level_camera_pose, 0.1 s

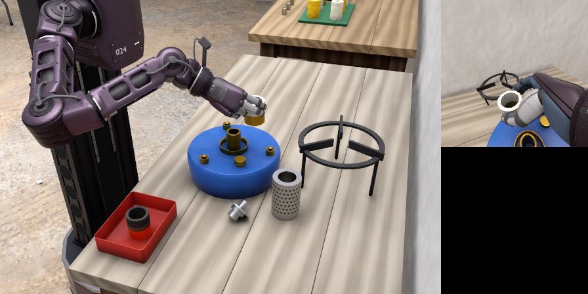R 58 488 897, 62 64 45, 59 -1 -81, 40, tips 12 13 104, 20 65 105, 5 65 106, -8 35 47, -18 35 43. Base. Camera 1474, -2 55 83, 100 3 0
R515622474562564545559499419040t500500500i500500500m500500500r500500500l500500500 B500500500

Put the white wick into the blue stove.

R514622474562564545559499419025t501524494i499489498m500487497 B488542443
